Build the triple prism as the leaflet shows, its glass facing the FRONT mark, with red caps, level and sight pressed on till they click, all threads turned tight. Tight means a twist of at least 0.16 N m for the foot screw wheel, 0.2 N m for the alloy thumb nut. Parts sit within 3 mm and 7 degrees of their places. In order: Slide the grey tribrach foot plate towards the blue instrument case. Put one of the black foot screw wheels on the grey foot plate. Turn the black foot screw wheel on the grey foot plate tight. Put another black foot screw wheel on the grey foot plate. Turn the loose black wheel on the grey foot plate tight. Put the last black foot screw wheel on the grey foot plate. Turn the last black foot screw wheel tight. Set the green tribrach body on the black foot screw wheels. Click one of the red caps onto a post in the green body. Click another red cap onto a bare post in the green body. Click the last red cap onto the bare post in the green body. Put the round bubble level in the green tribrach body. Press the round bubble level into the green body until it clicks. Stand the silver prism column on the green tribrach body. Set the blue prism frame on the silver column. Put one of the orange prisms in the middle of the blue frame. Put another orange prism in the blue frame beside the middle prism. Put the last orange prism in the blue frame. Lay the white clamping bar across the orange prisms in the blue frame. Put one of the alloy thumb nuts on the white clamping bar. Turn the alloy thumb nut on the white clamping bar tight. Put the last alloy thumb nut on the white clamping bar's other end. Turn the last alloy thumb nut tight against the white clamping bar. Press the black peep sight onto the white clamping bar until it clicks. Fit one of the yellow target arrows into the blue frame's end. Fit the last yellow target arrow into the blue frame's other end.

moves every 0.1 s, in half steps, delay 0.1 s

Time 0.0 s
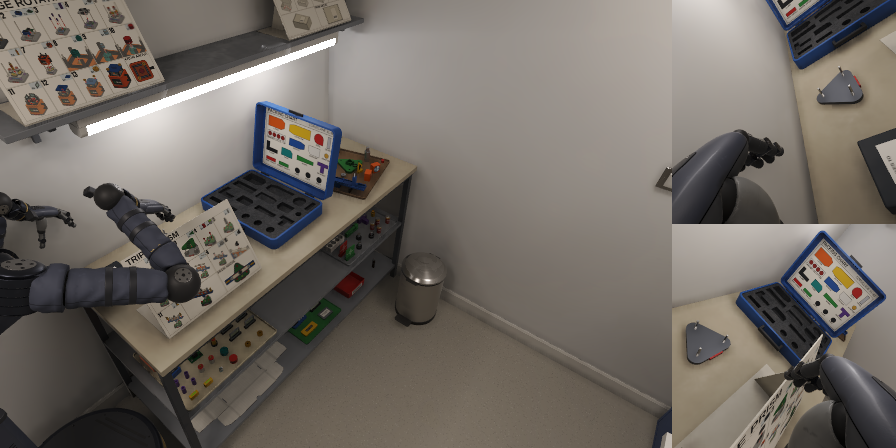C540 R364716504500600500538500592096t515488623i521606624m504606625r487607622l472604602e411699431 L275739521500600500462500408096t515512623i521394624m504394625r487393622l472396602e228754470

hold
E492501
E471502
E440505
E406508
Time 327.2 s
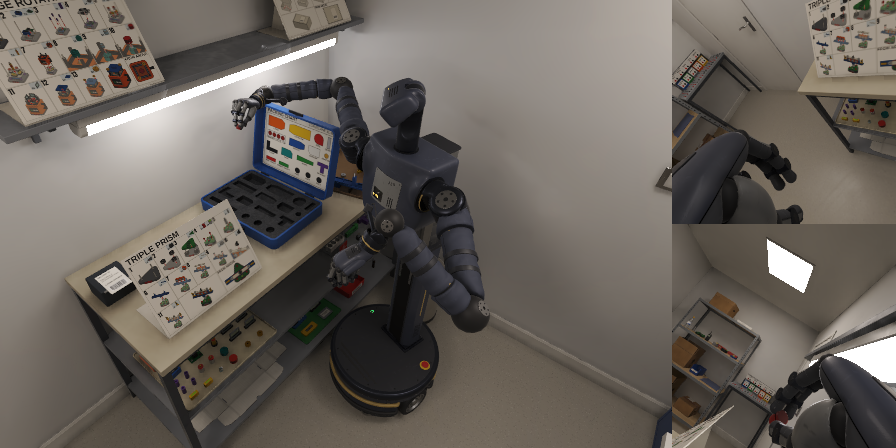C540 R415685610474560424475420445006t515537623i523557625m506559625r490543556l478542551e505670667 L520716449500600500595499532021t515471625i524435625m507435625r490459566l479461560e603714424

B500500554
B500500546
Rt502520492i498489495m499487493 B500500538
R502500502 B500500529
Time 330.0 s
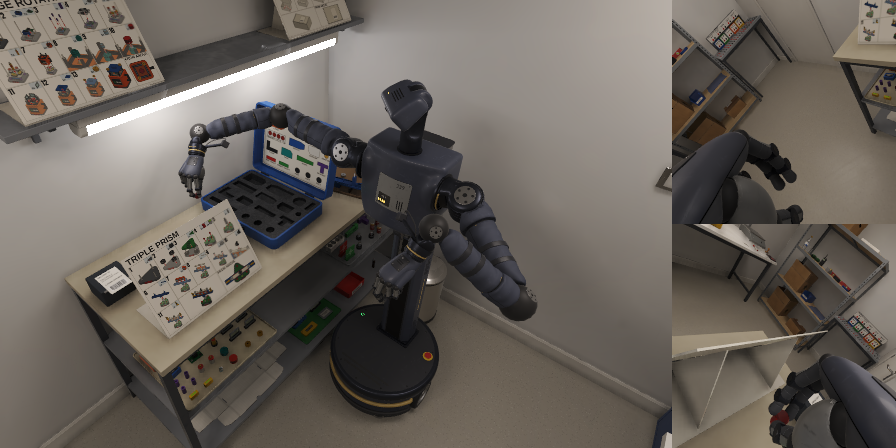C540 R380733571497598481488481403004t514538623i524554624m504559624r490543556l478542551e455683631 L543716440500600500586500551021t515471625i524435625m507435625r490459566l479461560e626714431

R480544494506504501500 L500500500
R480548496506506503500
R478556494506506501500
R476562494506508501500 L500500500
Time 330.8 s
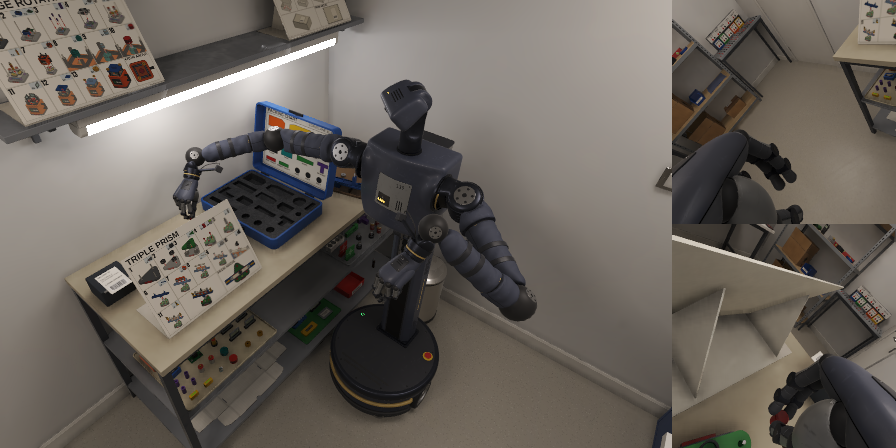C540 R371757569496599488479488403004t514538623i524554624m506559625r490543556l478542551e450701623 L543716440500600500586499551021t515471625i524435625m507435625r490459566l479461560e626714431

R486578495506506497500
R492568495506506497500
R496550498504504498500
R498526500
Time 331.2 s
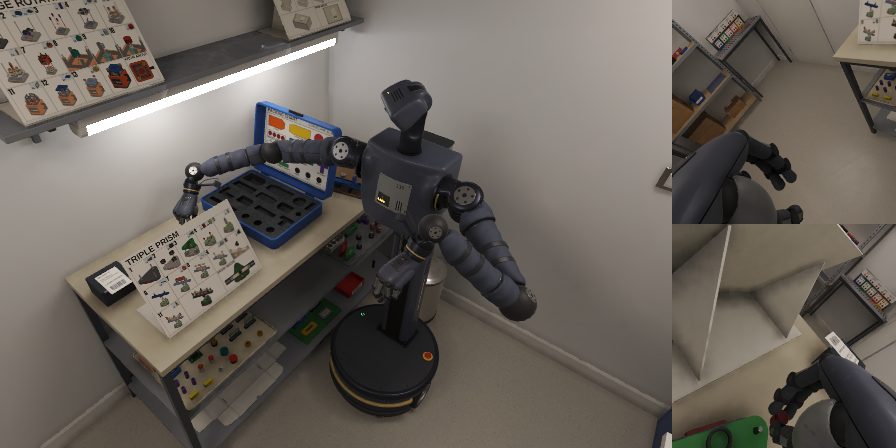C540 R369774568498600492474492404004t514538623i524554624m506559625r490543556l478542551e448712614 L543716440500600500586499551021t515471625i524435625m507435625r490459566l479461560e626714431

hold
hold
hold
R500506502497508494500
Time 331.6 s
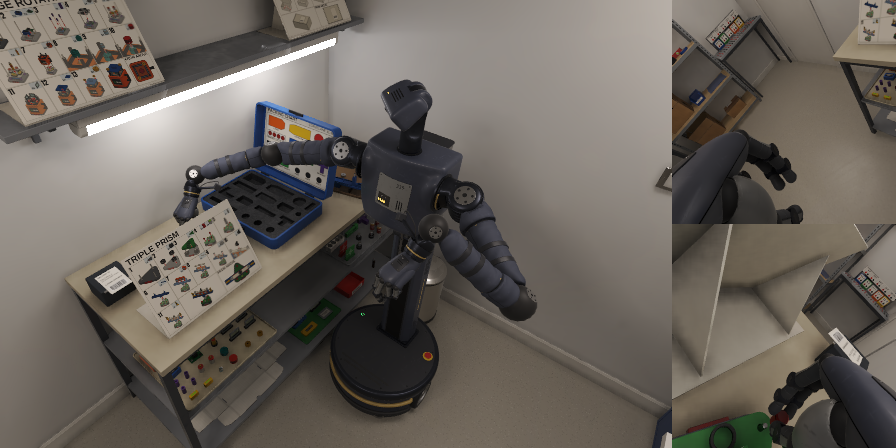C540 R369775568498600492474492404004t514538623i524554624m506559625r490543556l478542551e447713614 L543716440500600500586499551021t515471625i524435625m507435625r490459566l479461560e626714431

R500514502493516487500
R500518500489518487500
R500518500491518489500
R500516502495512493500
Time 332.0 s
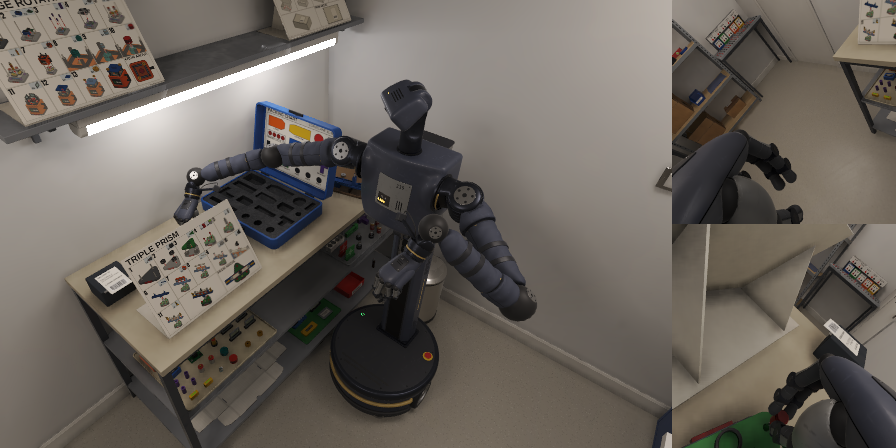C540 R369778568505599486462489408004t514538623i524554624m506559625r490543556l478542551e448715612 L543716440500600500586499551021t515471625i524435625m507435625r490459566l479461560e626714431

R500512502
R500514500
R500516498t503520493m500485492
R500518500
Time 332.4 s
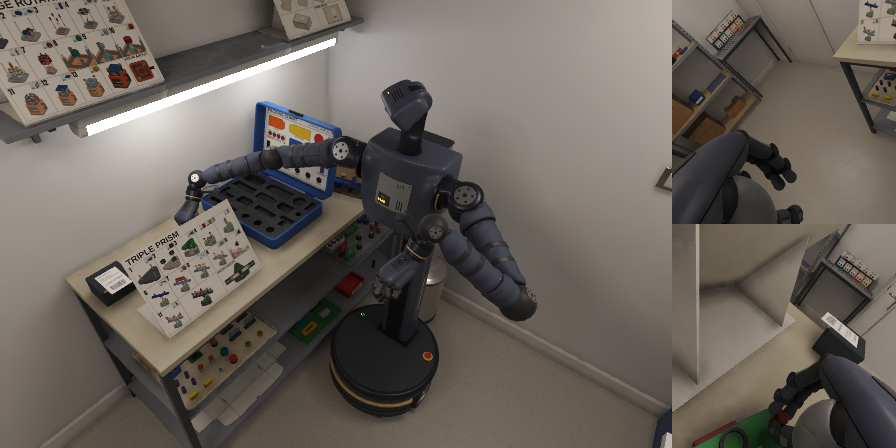C540 R369781568506599485460489409005t514537623i524554624m506559625r490543556l478542551e448717611 L543716440500600500586499551021t515471625i524435625m507435625r490459566l479461560e626714431

R500516500
R500514500t504521492i497492497m498488494
R502518500500500498500
Rt504519492
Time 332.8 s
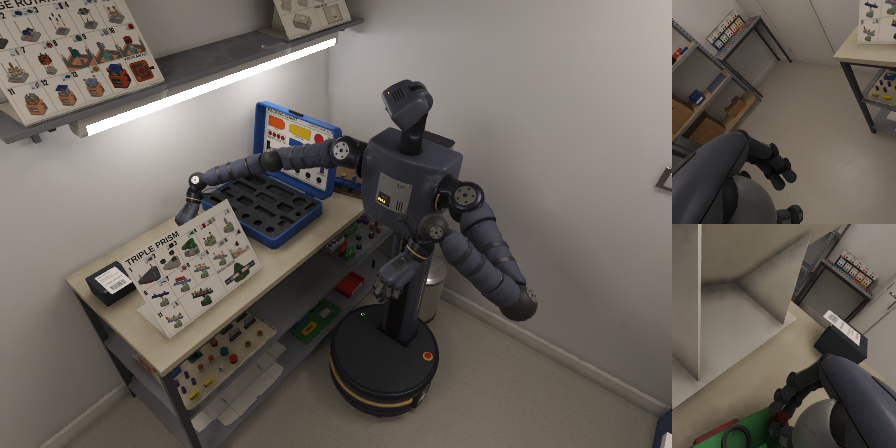C540 R369783568506599484460488409005t514537624i524555624m506559624r490543556l478542551e447718609 L543716440500600500586500551021t515471625i524435625m507435625r490459566l479461560e626714431

Rm499486493
R500510502
R500504500t504520492m500485492 L498500500
R500498500
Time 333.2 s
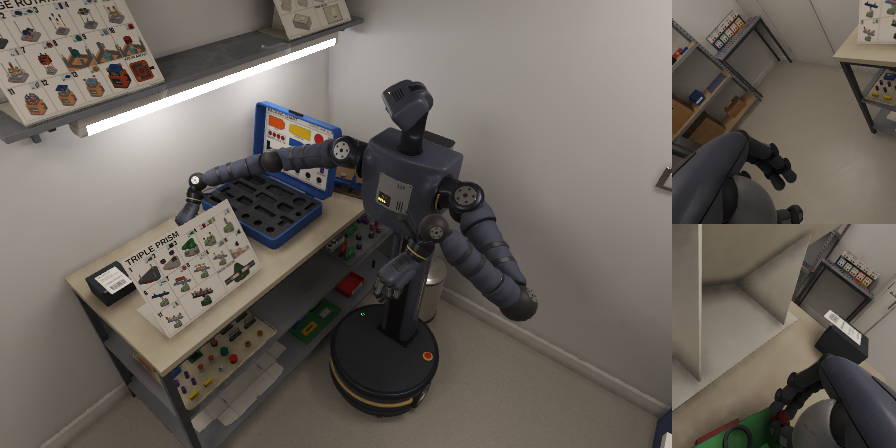C540 R369782568506599485460488409005t514537623i523555624m505559624r490543556l478542551e447718609 L543716440500600500586500551021t515471625i524435625m507435625r490459566l479461560e627714431

R500494502 L498500502
hold
R502494500
Ri498490496m499486493
L502498500
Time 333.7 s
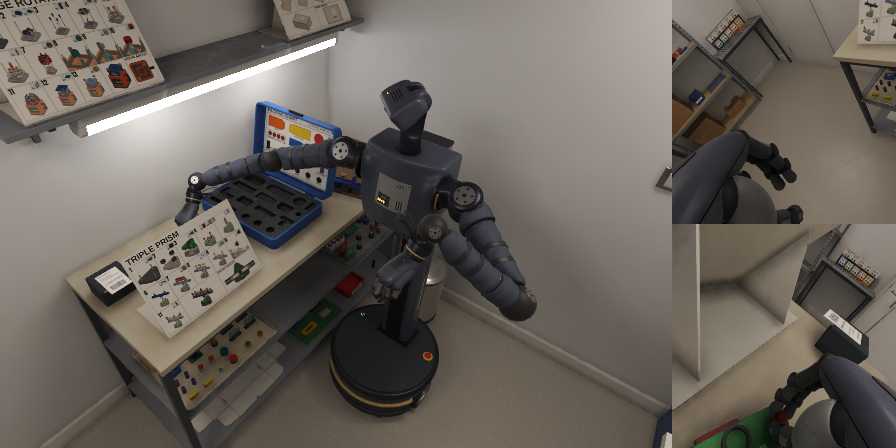C540 R369782568506599485460489409005t515537623i524556625m507559624r490543556l478542551e447717610 L543716441501600500586499551021t515471625i524435625m507435625r490459566l479461560e626714431

Rt502516495i498492497m499490495
R502494500t501505498i499497499m499496498
Rt500499500i500501500m500501500
Rt500498500i500502500m500502500
Rt500497500i500504500m501503500
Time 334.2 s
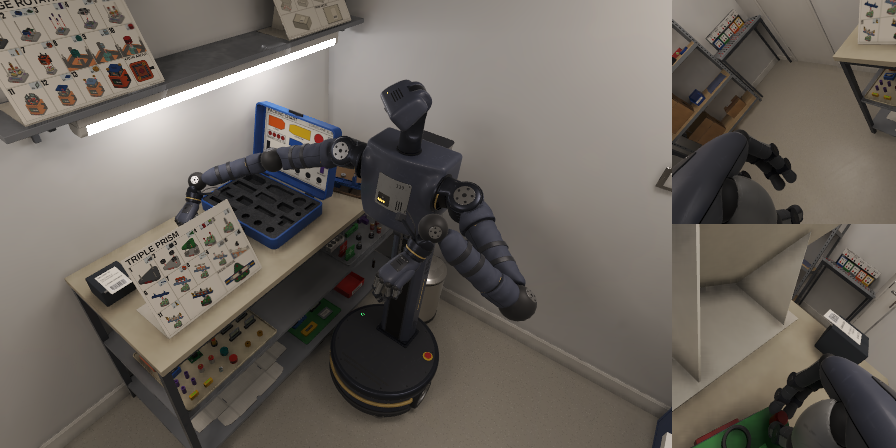C540 R369782568507599485460489409008t515536624i524557625m506561625r490543556l478542551e447717610 L543716440500600500586499551021t515471625i524435625m507435625r490459566l479461560e626714431

Rt500496500i500504500m500504500
Ri499504500
hold
R500500498t500498500i500503500m500499500r500499502l500499501
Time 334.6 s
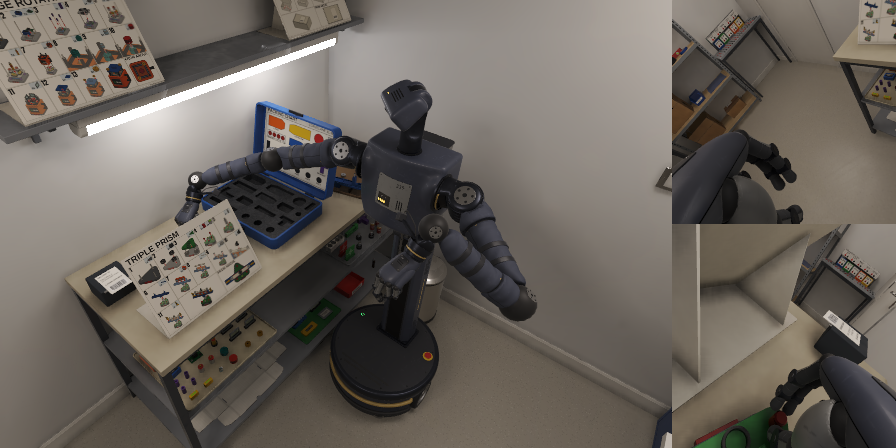C540 R369781568506599485460489409017t514532624i524562625m507565625r490543556l478542551e447717610 L543716441500600500586499551021t515471625i524435625m507435625r490459566l479461560e626714431

Rt501498500m500499500r500498506l501498505
R500500500r500499505l501499504
Rm500501500r500499503l501499506
R500496500t500499500i500501500r500498504
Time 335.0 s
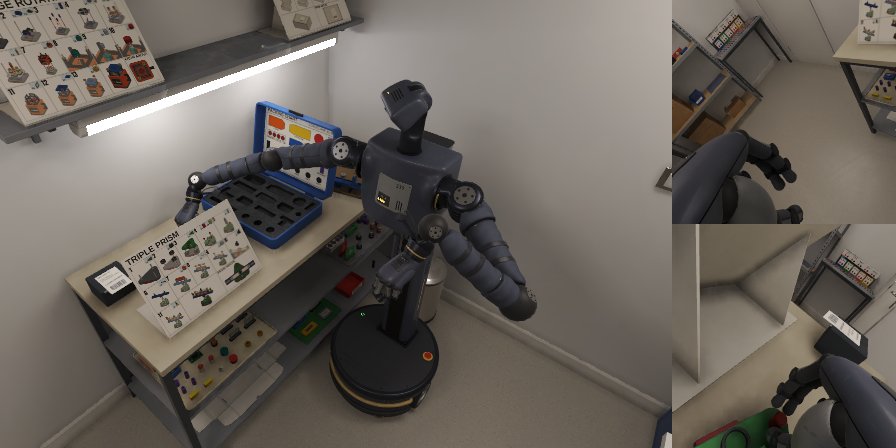C540 R369781568506599485460489409019t515530624i524564625m507564625r490541560l478540554e447717610 L543716441500600500586499551021t515471625i524435625m507435625r490459566l479461560e626714431

R500480500l500499504
R502460502500500502500l500500502
R505436507497502508500r500500502
R509420507497502514500t500494500i500505500m500505500
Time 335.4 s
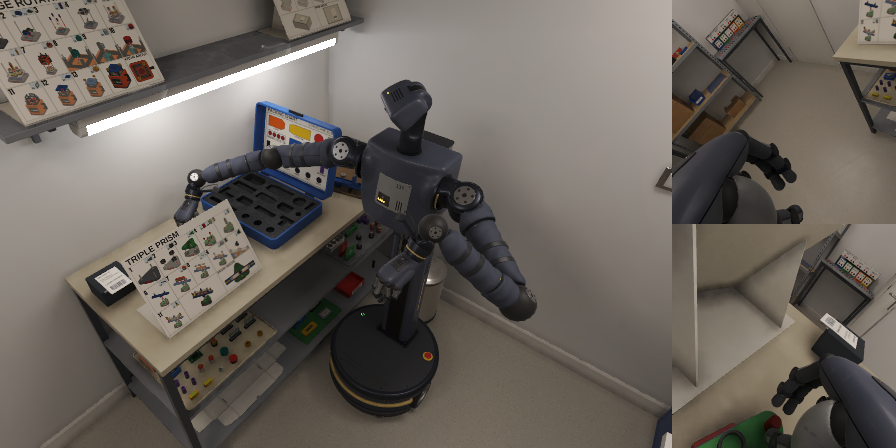C540 R369776568505599485460488409021t515529624i524565625m507565625r490539564l478539559e449712616 L543716440501600500586499551021t515471625i524435625m507435625r490459566l479461560e626714431

R512422503497502512500t500493500i500506500m500506500r500501501
R514436495497502508500r500501501 L502500500
R513448489497504506500
R511454485495504506500
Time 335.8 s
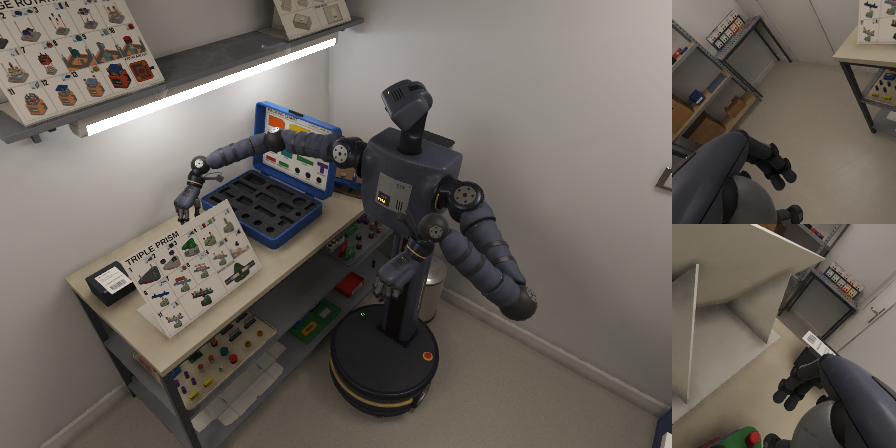C540 R371760568497598483459483410033t515523624i524570625m507571625r490540566l478539559e452698627 L543716441500600500586499551021t515471625i524435625m507435625r490459566l479461560e627714431

R514458481493504505500
R516456477489506505500
R517446473482514504500e515428513
R517440473473522506500e522430518
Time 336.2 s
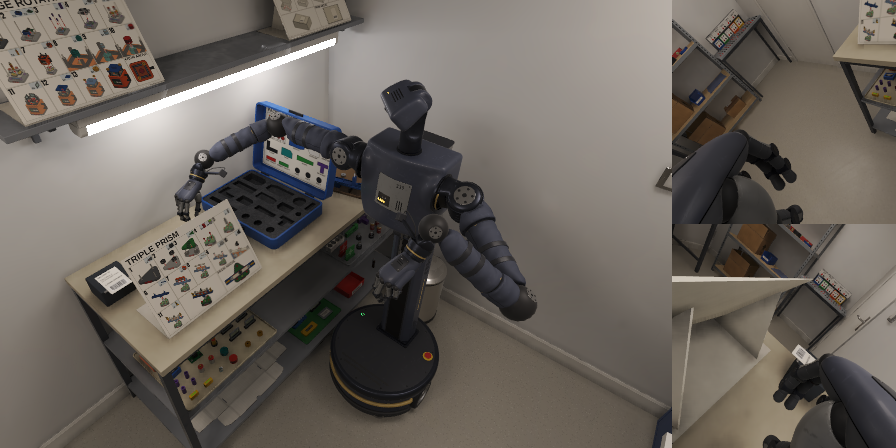C540 R373752564493597479457478413034t515522624i524571625m507571625r490540566l478539559e453687629 L543716441500600500586499551021t515471625i524435625m507435625r490459566l479461560e627714431

R514438481471530505500e530442525
R513438487470534501500
R515436487470536499500
R519434486470536497500
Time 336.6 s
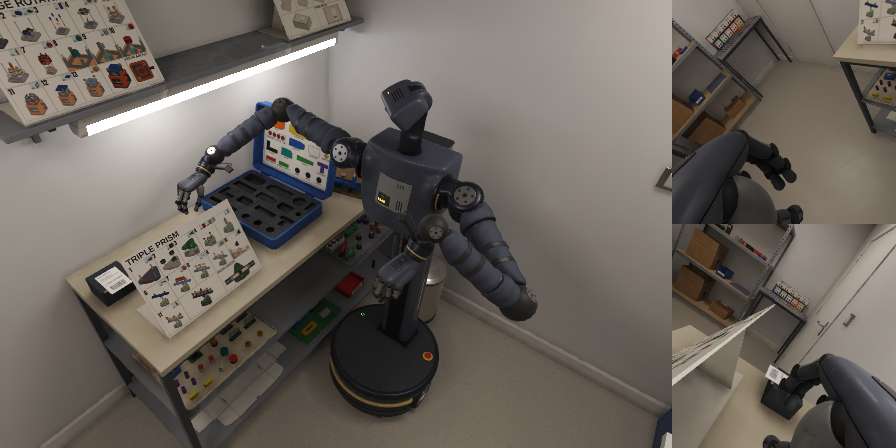C540 R377737559482590460439458433034t515522624i524571625m507571625r490540566l478539559e461673635 L543716440500600500586499551021t515471625i524435625m507435625r490459566l479461560e627714431

R524430482470538495500
R526426480471538493500
R526428482471538491500
R523430488473538491500
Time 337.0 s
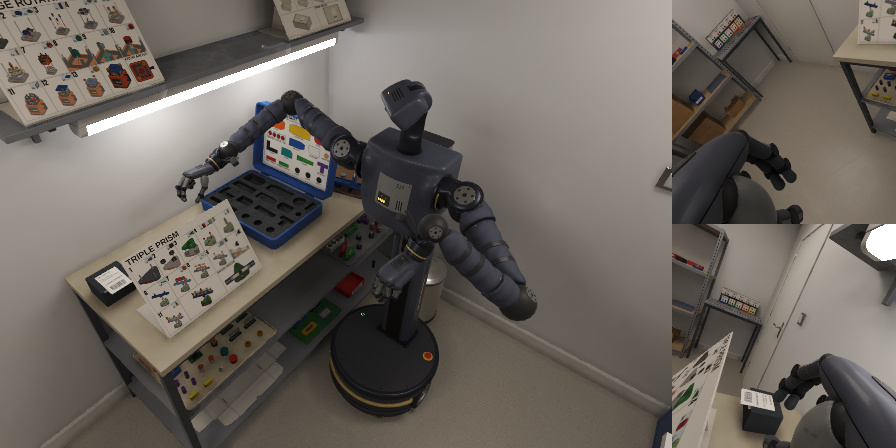C540 R381721555472581448422449463034t515522624i524571625m507571625r490540566l478539559e469671642 L543716440501600500586499551021t515471625i524435625m507435625r490459566l479461560e627714431

R527424492469544491500e528500521
R530416497465548493500e526502519
R530428501471540493500 L500500500
R526452502480526494500
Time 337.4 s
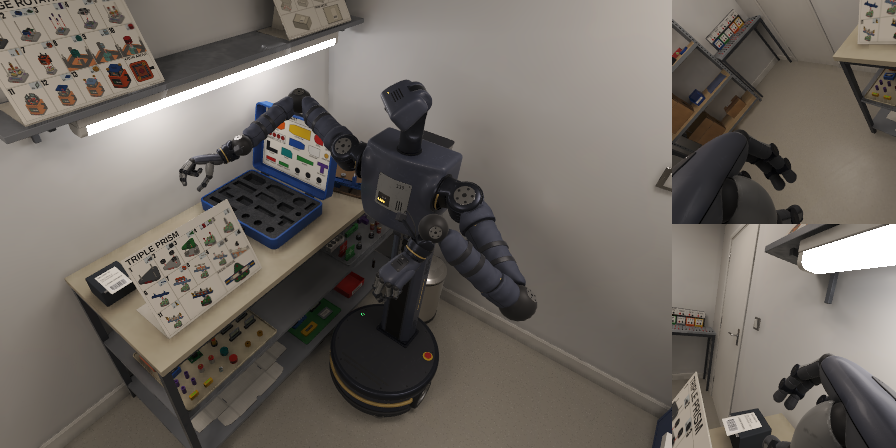C540 R387705553459569441413450502034t515522624i524571625m507571625r490540566l478539559e474671646 L543716441501600500586499551021t515471625i524435625m507435625r490459566l479461560e626714431

R514476501490514497500
hold
hold
hold
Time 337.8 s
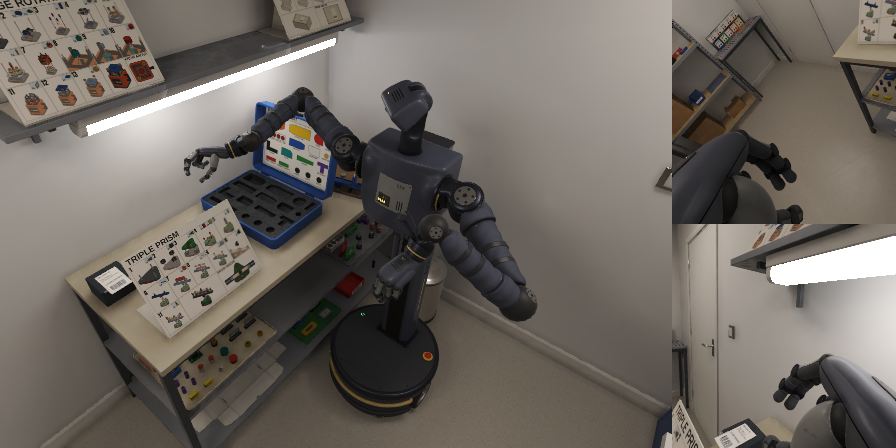C540 R389700554455566441413453514034t515522624i524571625m507571625r490540566l478539559e475671647 L543716440500600500586499551021t515471625i524435625m507435625r490459566l479461560e626714431

hold
hold
hold
R500498498
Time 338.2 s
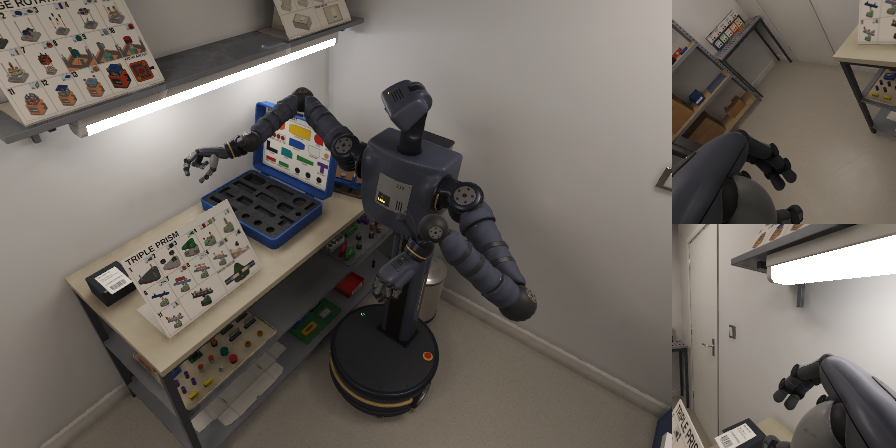C540 R389700554455567441413453513034t515522624i524571625m507571625r490540566l478539559e475671647 L543716440500600500586499551021t515471625i524435625m507435625r490459566l479461560e626714431

hold
hold
hold
R500496500 L500496500
R500484500e500486500 L500482500e500482500
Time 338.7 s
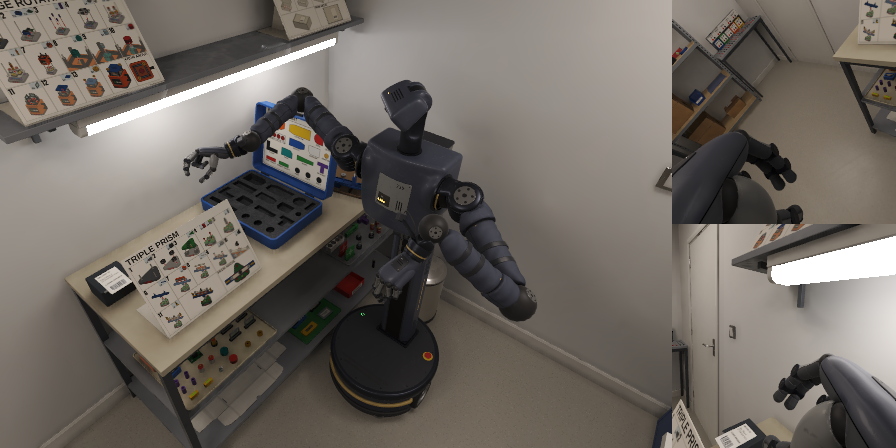C540 R389700553455567441413453513034t515522624i524571625m507571625r490540566l478539559e475671646 L543716440500600500586499551021t515471625i524435625m507435625r490459566l479461560e626714431

R500466500e500468502 L500466500e500466500
R500452500e500456500 L500452500e498454500
R502448500e502454500 L502448500e496454498
R502454500e502458500 L502454500e498456498
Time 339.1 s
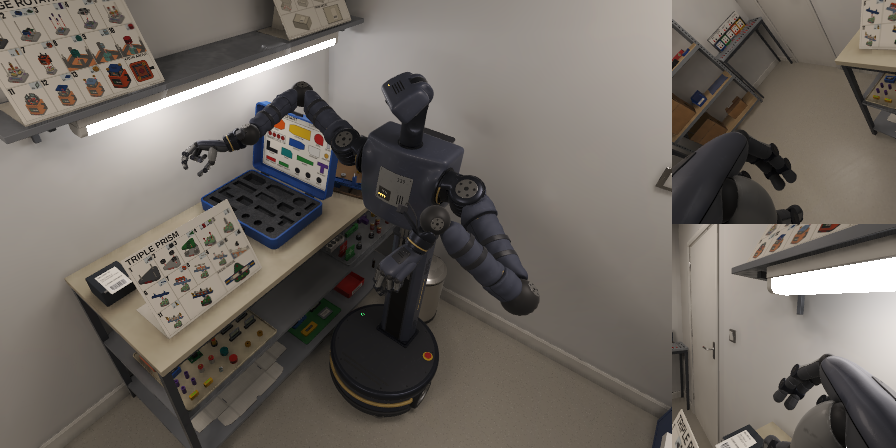C540 R389690553455567441413453513034t515522624i524571625m507571625r490540566l478539559e475663646 L543707440500600500586500551021t515471625i524435625m507435625r490459566l479461560e626705431

R500462500e500464500 L500462500e500462500
R500472500e498466500 L500472500e506466503
R500486500e498478500 Le508480505
Re498492500 L500498500
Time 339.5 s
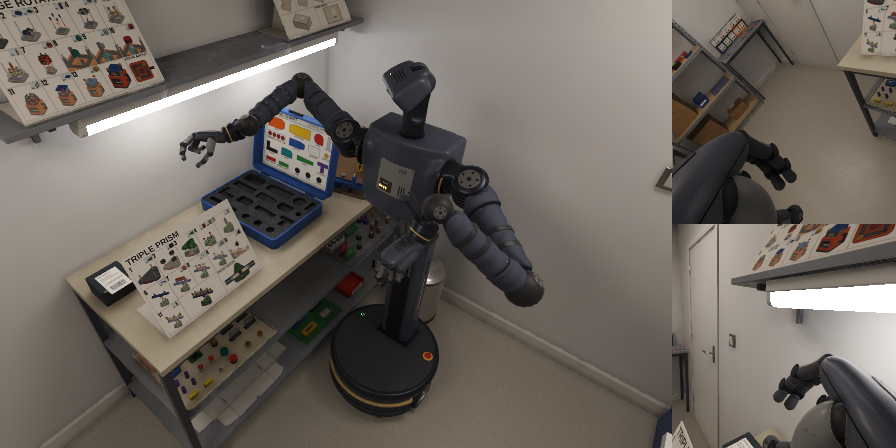C540 R389684553455567441413453513034t515522624i524571625m507571625r490540566l478539559e475656647 L543701440500600500586499551021t515471625i524435625m507435625r490459566l479461560e627698431

R500500500
hold
hold
B500500498
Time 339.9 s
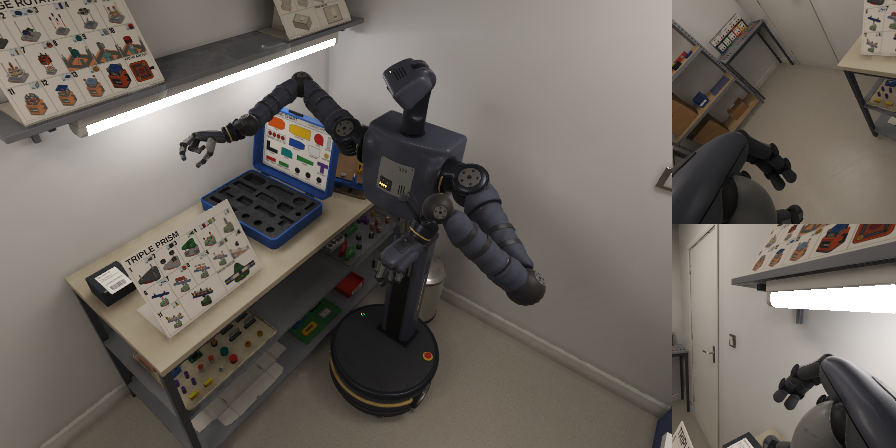C540 R389684553455567441413453513034t515522624i524571625m507571625r490540566l478539559e475656647 L543701440500600500586499551021t515471625i524435625m507435625r490459566l479461560e627698431

B500500491
B500500480
R500500502 B500500468
R500500504 L498500504 B500500458
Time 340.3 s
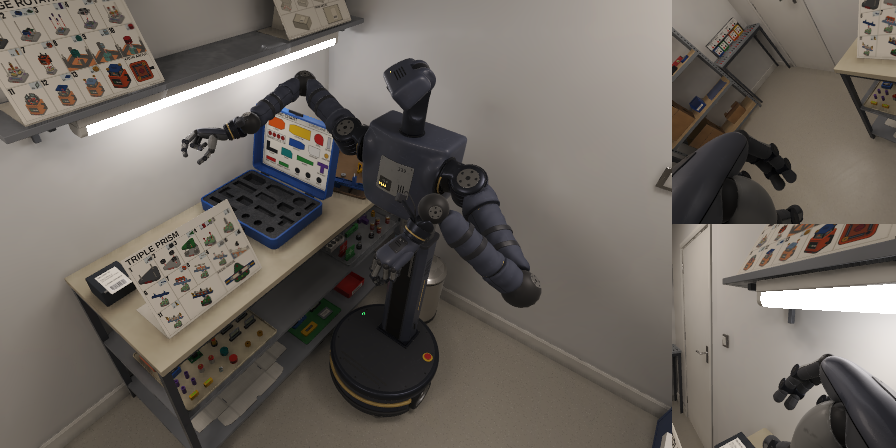C540 R389684563452567443414453518034t515522624i524571625m507571625r490540566l478539559e480656652 L537701442500600500589500546021t515471625i524435625m507435625r490459566l479461560e620698428

B500500449
R500500504 L498498502 B500500441
B500500434
B500500428
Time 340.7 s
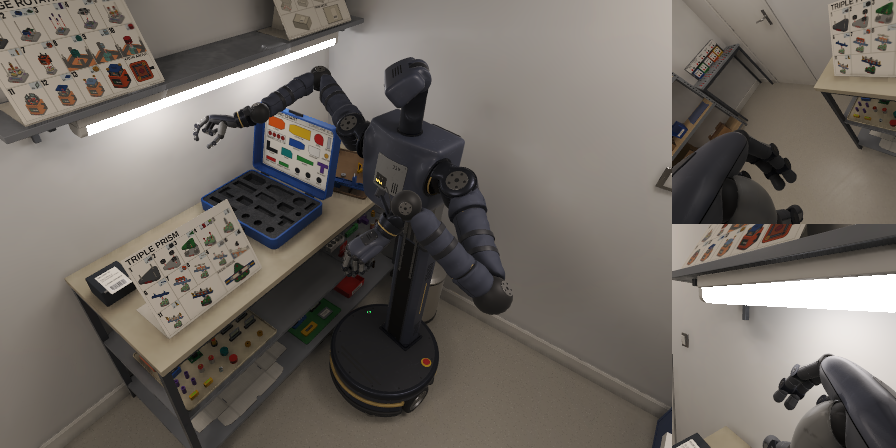C540 R393684595443567452418453532034t515522624i524571625m507571625r490540566l478539559e498656666 L517701450500600500595499530021t515471625i524435625m507435625r490459566l479461560e597698422

R500500502 B500500424
L498500502 B500500421
B500500419
B500500419
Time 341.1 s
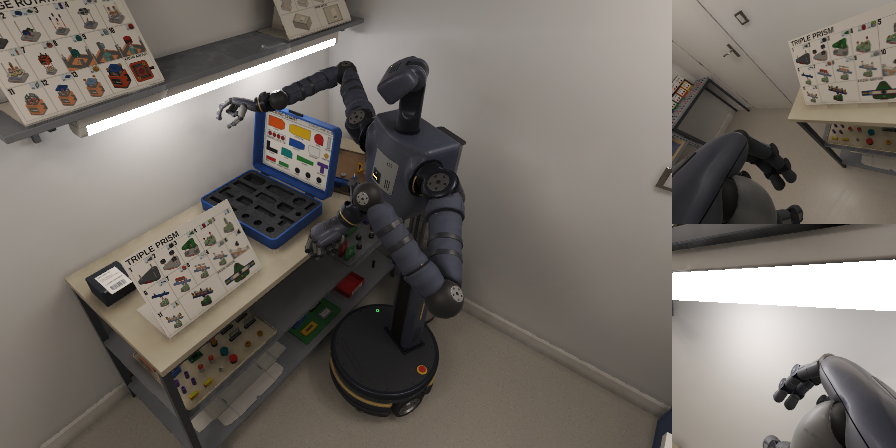C540 R404685631434567465426453548034t515522624i524571625m507571625r490540566l478539559e518656678 L497701464501600500599499510021t515471625i524435625m507435625r490459566l479461560e573698421

B500500421
R502498499 B500500425
B500500429
B500500435
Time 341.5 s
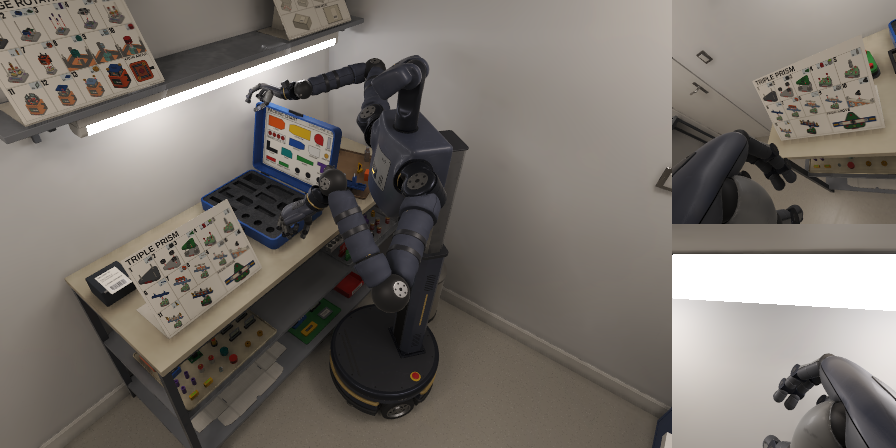C540 R429684671427567483441453565034t515522624i524571625m507571625r490540566l478539559e554656689 L476701487501600500599499485021t515471625i524435625m507435625r490459566l479461560e534698426

L501500497 B500500442
R499500498 B500500451
B500500460
B500500471
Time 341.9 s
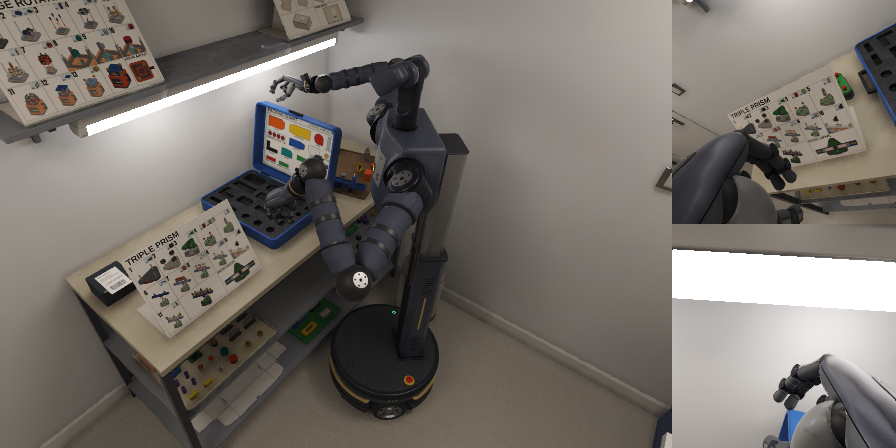C540 R448684692426567494451453574034t515522624i524571625m507571625r490540566l478539559e574656690 L466701502501600500595499470021t515471625i524435625m507435625r490459566l479461560e515698434

R499498496 L502500496 B500500481
hold
R497500497
R497500497
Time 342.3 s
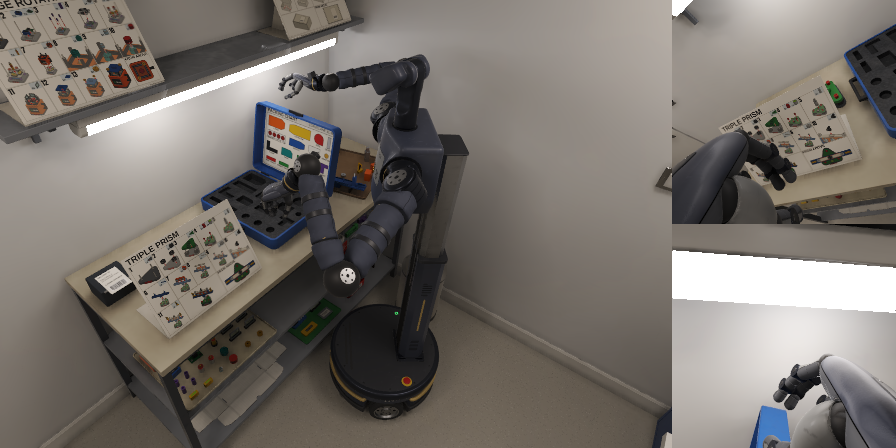C540 R452684696425567496454453575034t515522624i524571625m507571625r490540566l478539559e579656690 L465701506501600500594499466021t515471625i524435625m507435625r490459566l479461560e511698435

hold
hold
hold
R504504518497510497500
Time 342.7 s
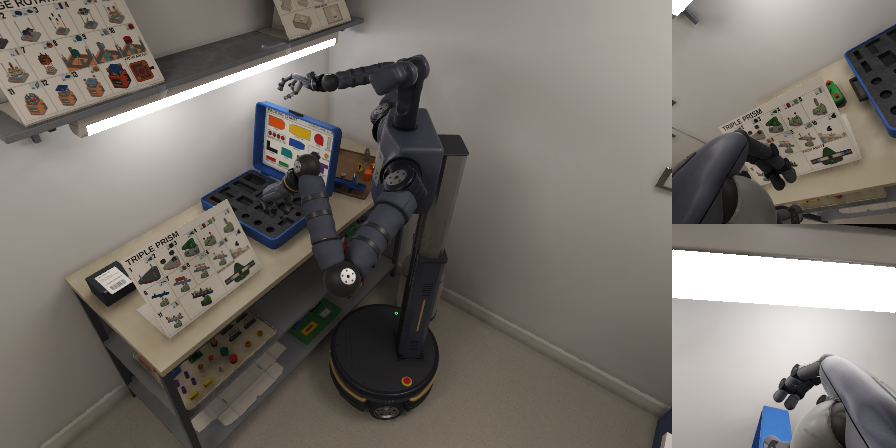C540 R452684696426567496454453575034t515522624i524571625m507571625r490540566l478539559e578656690 L465701505501600500594499467021t515471625i524435625m507435625r490459566l479461560e511698435

R510508538494520494500
R516516554492530491500
R523524564489536489500
R526528561489536486500
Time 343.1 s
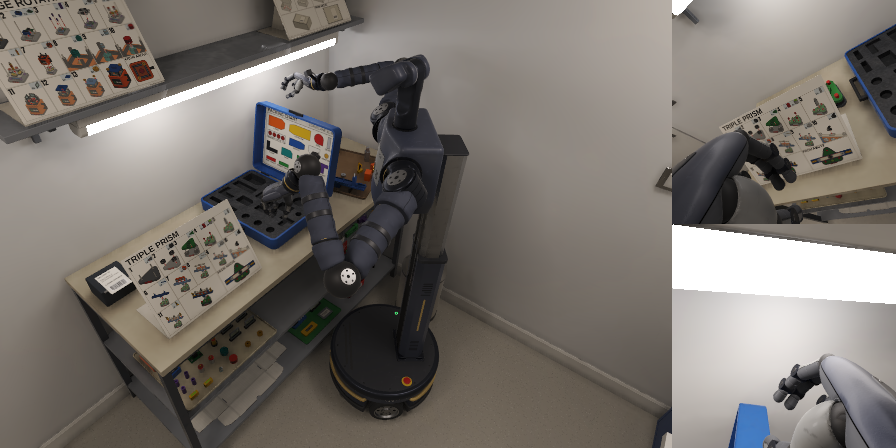C540 R455688706430571507468460586034t515522624i524571625m507571625r490540566l478539559e577655690 L465701505501600500594499467021t515471625i524435625m507435625r490459566l479461560e512698435

R528532554489532486500
R529536544489530486500
R529540538487528484500
R529546533483526483500
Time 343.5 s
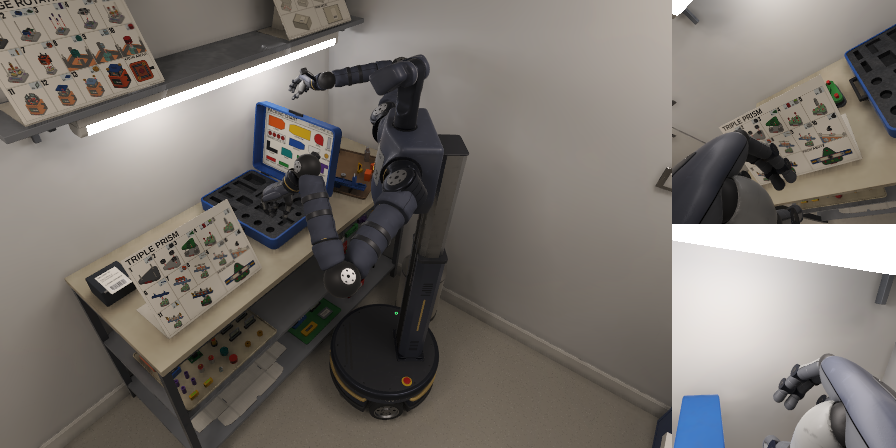C540 R462696717440579515484471594034t515522624i524571625m507571625r490540566l478539559e575655691 L465701505501600500594499467021t515471625i524435625m507435625r490459566l479461560e512698435

R531554529483526483500
R532566524479526481500
R535576519476526479500
R538582516475528477500
